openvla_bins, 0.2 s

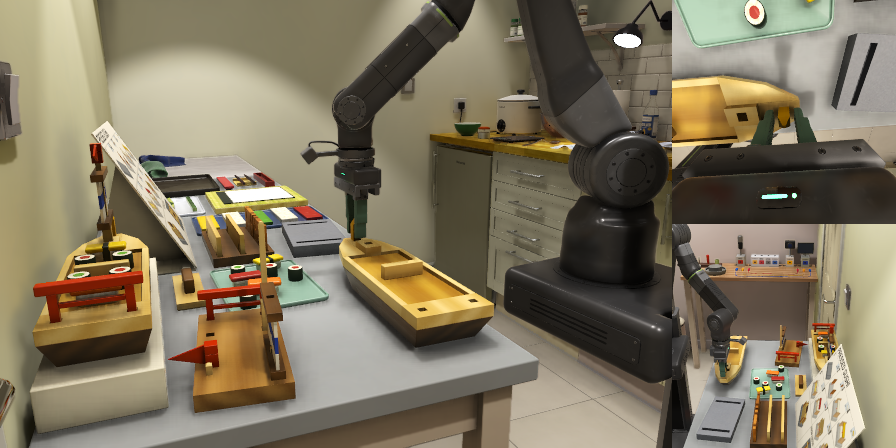R 39 10 1011, 2 97 25, -33 -23 91, 28. Base. Camera 337, -3 -97 -25

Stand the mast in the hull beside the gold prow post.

128 119 126 128 128 128 65 128 128 128
